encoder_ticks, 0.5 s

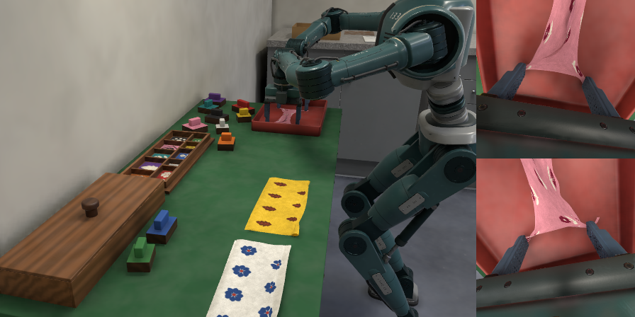R joints 87 33 -101 105 -96 76 -12, 421 -98 19, 0 4 -100, 100 -8 0, 90. L joints 73 33 -84 104 76 -89 -21, 426 98 19, 0 -2 -100, -100 3 0, 88. Torso joints 314. Base. Camera 218 1477 490, 23 -89 -40, -97 -25 0
3033,2425,897,3248,960,2911,1911,90,2878,2418,1088,3228,2911,1038,1809,88,314,0,0,2048

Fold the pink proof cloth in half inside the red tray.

3018,2427,872,3245,938,2909,1873,93,2859,2423,1069,3224,2893,1050,1796,91,311,0,0,2048
